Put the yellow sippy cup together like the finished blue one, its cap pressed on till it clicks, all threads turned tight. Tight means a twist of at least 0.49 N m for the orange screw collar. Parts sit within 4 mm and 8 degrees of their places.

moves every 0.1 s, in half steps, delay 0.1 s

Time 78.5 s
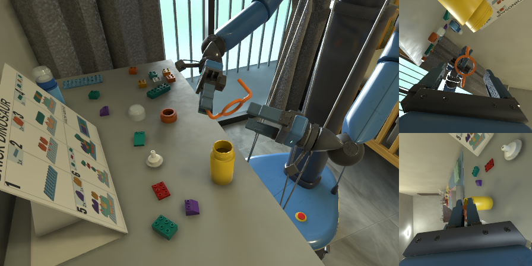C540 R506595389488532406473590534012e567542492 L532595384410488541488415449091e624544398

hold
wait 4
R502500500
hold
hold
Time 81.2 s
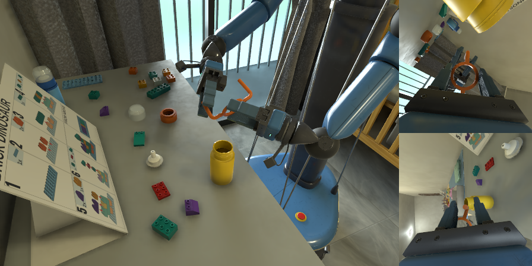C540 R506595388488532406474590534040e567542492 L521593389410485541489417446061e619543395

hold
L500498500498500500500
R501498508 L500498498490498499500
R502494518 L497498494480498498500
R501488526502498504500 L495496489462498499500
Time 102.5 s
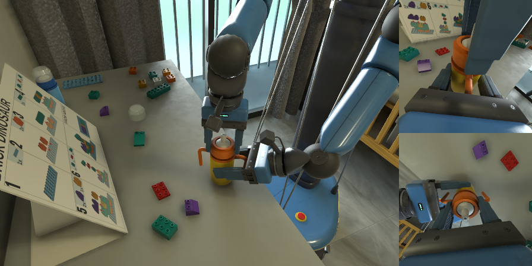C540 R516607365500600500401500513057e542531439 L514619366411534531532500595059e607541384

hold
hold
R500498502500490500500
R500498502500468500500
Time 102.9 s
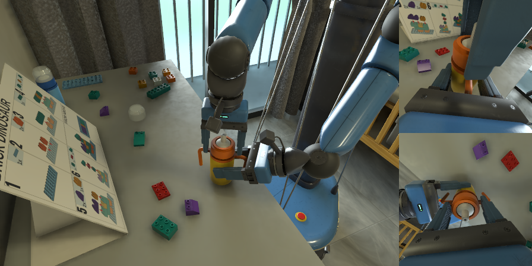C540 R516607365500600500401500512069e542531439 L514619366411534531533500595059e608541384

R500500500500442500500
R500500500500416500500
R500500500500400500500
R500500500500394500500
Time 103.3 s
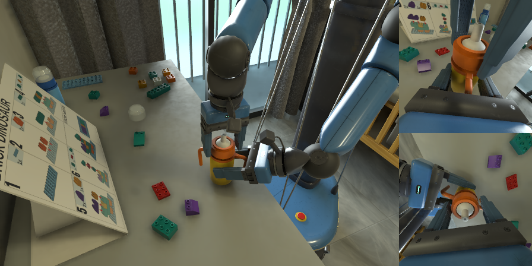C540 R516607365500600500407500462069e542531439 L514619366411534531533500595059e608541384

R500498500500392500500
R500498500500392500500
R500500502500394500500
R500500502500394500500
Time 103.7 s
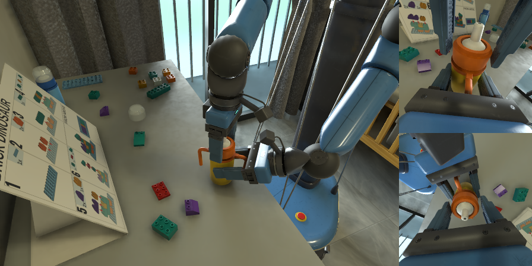C540 R516607365500600500464500407069e542531439 L514619366411534531533500595059e608541384

R500500500500392500500
R500498500500392500500
R500498500500394500500
R500500500500394500500
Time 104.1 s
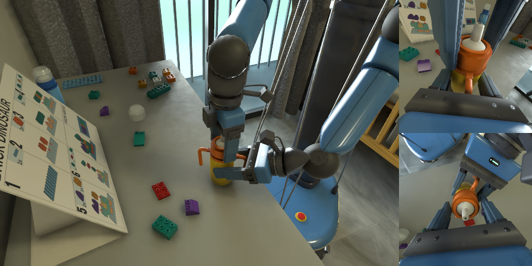C540 R516607365500600500544500410069e542531439 L514619366411534531533500595059e608541384

R500500500500394500500
R500498500500394500500
R500498500500392500500
R500500500500392500500
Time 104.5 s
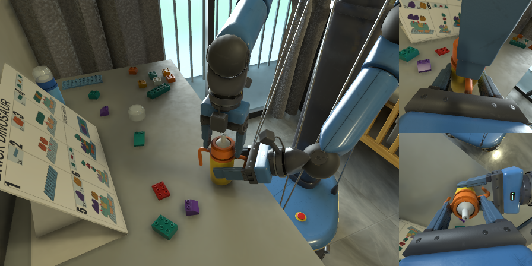C540 R516607365500600500595500469069e542531439 L514619366411534531533500595059e608541384

R500500500500394502500
R500500500500394502500
R500500500500406500500
R500498500500430500500
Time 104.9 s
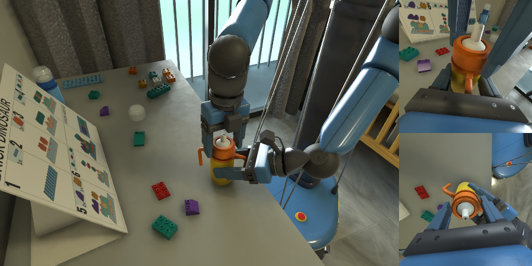C540 R516607365500600500588500547069e542531439 L514619366411534531533500595059e608541384

R500498500500456500478
hold
hold
R500500500500500500500
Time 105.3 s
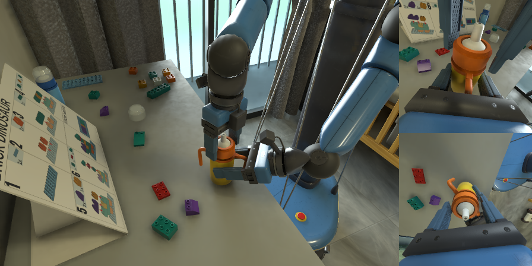C540 R516607365500600500572500569069e542531439 L514619366411534531533500595059e608541384

hold
hold
R500500500500510500500
R500500500500528500500
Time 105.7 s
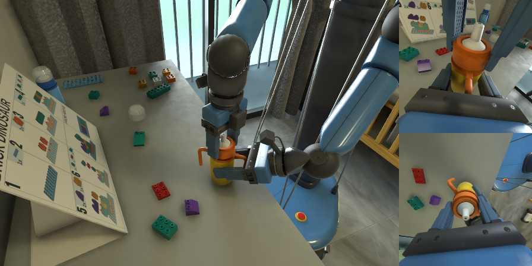C540 R516607365500600500574500567057e542531439 L514619366411534531533500595059e608541384

R500500500500554500500
R500500500500580500500
R500500500500596500500
R500500500500602500500
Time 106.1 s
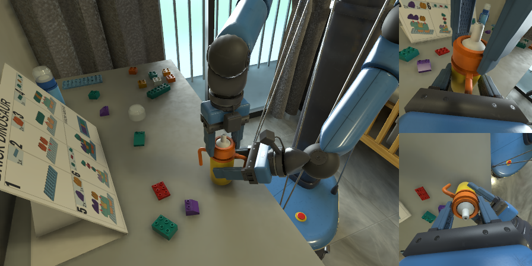C540 R516607365500600500598500518057e542531439 L514619366411534531533500595059e608541384

R500500500500602500500
R500500500500600500500
R500500500500602500500
R500500500500602500500
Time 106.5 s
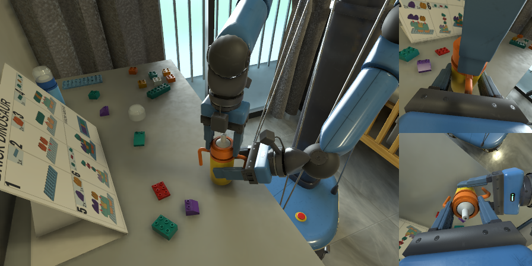C540 R516607365500600500583500444057e542531439 L514619366411534531533500595059e608541384

R500500500500602500500
R500500500500602500500
R500500500500602500500
R500500500500602500500
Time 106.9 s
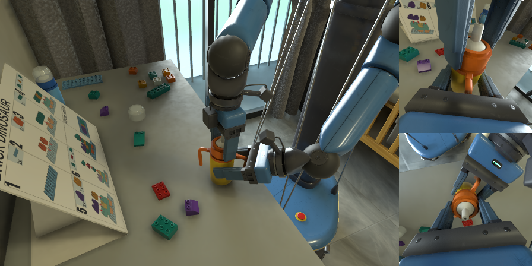C540 R516607365500600501530500405057e542531439 L514619366411534531533500595059e608541384

R500500500498602500500
R500500500498602500500
R500500500500598500500
R500500500500588500500
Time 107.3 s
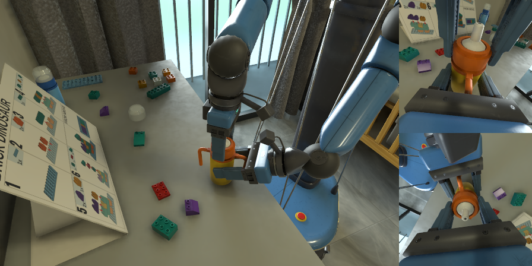C540 R516607365500600500455500411057e542531439 L514619366411534531533500595059e608541384

R500500500500580500500
R500500500500572500500
R500500500498566500500
R500500500498568500500
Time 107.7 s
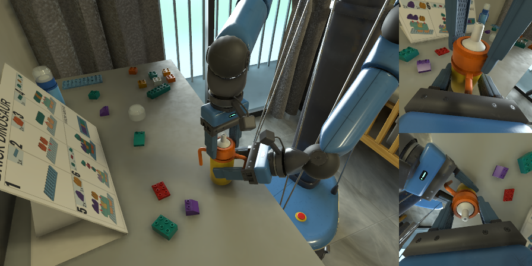C540 R516607365500600500414500450057e542531439 L514619366411534532534500594059e607541384

R500500500500570500500
R500500498500570500500
R498500498500562500500
R500500500500546500500
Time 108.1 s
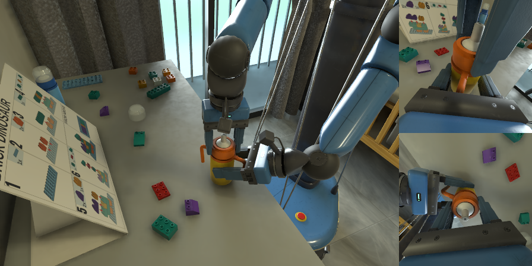C540 R516607365500600500400500496057e542531439 L514619366412534532534500594059e607541383

R498500500500532500500
hold
hold
hold
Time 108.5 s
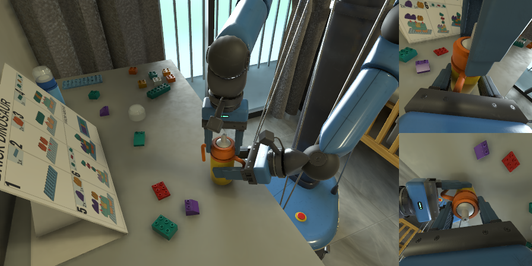C540 R516607365501600500401501511057e542531439 L514619366412534533535500594058e607541383

R498500500500506502515
L500500498500494500490
hold
hold
R500500500
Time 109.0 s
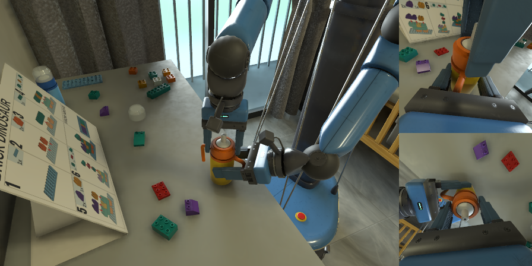C540 R516607365500600500401500513072e542531439 L514619366411534531533500595058e607541384

hold
R502494500
R500484500
R498472504
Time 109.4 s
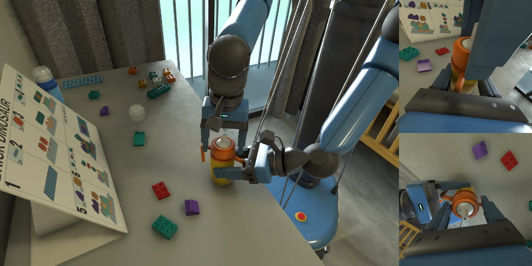C540 R516606365500600500401500514072e542531439 L514619366411534530532500595058e608541384

R497458510498502500500
R491454523496506502500
R481462545495510507500
R470478568493514511504
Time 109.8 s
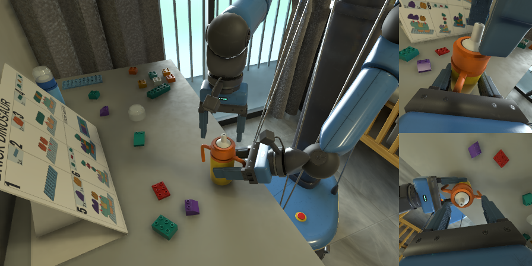C540 R514597369498600498401499517072e543533444 L514619366411534531532500595058e608541384

R461498591492518513500
R454512604490522515506
R453518610488524518500
R451518609486524518503
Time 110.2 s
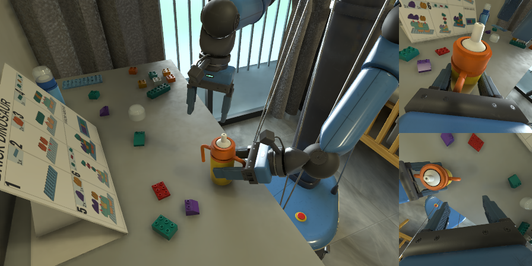C540 R506597389487599491406490532078e548541463 L514619366411534530532500595058e608541384

R444518605484524516500
R435518597484526514500
R424518584482528514500
R408518574480532515504
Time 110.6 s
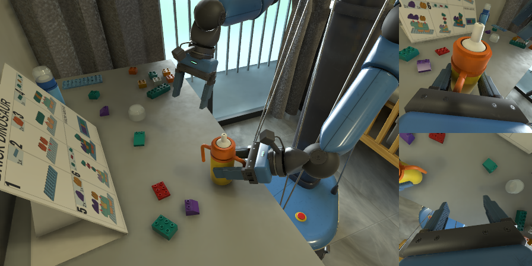C540 R492601411474595483415486551080e557544482 L514619366411534530532500595058e608541384

R397518565479534513500
R392518557477532511500
R388516554475532511500
R393518551477530509504
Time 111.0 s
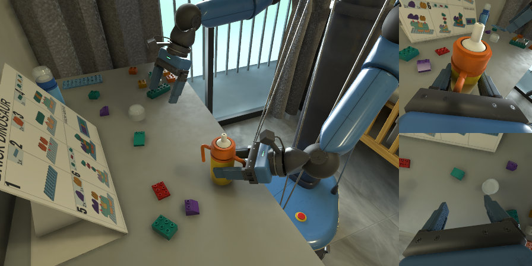C540 R470605425461589475431490572084e559543485 L514619366411534531532500595058e608541384

R405526546479526509500
R420530536483522506500
R442532523488516503500
R465528510494508503500
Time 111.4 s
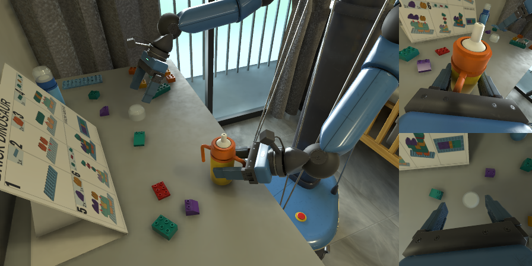C540 R451611434452582470446499584088e552543481 L514619366411534530532500595058e608541384

R484524502
R494514499
R498506498
hold
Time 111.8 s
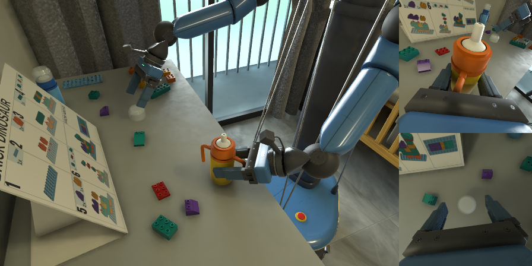C540 R448615435450582470448500585088e548543480 L514619366411534531532500595058e608541384

hold
R500506498498500500500
R498514498498500500493
R494528497
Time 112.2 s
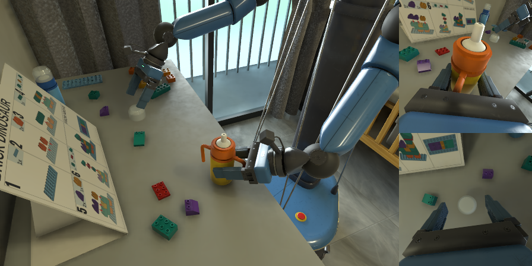C540 R447617435451581469448501585088e547543479 L514619366411534531532500595058e608541384

R491538495500500500488
R491542495
R491542495
R494532497
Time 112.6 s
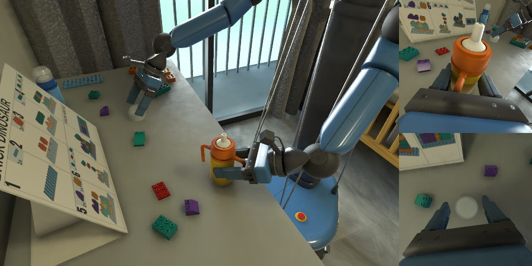C540 R445625434450581469448501585076e543542478 L514619366411534531532500595058e608541384

R496518497500500502471
R498508498
hold
hold
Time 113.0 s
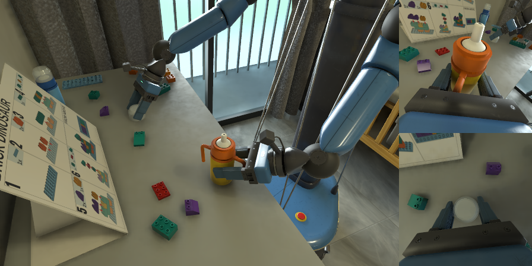C540 R444629433450581469448500585053e539541476 L514619366411534531532500595058e608541384

R502498500
R502490500
R505478495502498498500
R518464482502490498500
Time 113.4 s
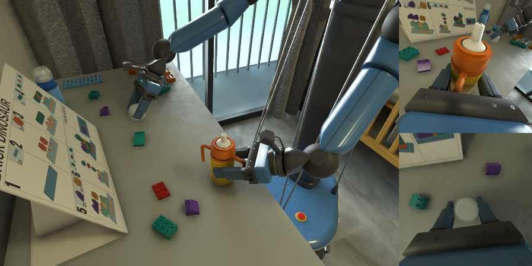C540 R445627433450581470448500585053e539542476 L514619366411534531532500595058e608541384

R534454466504482498500
R556450447505470495500
R572448429505460493500
R583450417505454493500
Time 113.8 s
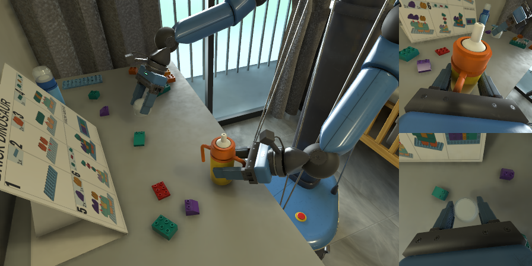C540 R454617424458584465434499575053e546543478 L514619366411534530532500595058e608541384

R590452411503450496500
R594452408502448496500
R594452408500448496500
R594452408498446496500
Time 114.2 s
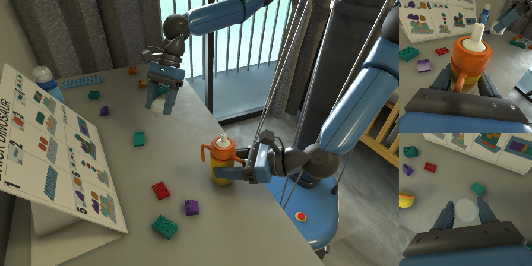C540 R474606405476586455411499546053e551543479 L514619366411534531532500595058e608541384

R594454408496448497500
R592452408494448499500
R592450410492448499500
R583456419492454499500
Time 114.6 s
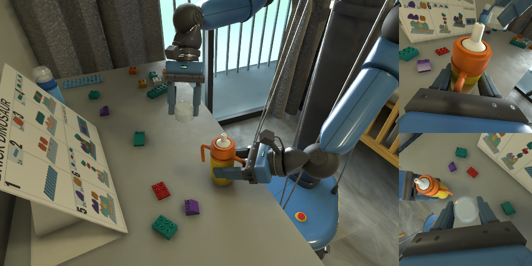C540 R495596385496585447400500508053e551543476 L514619366411534531532500595058e608541384

R568462431490462499500
R549474452492472499500
R531484470496484498500
R516492486498492500500
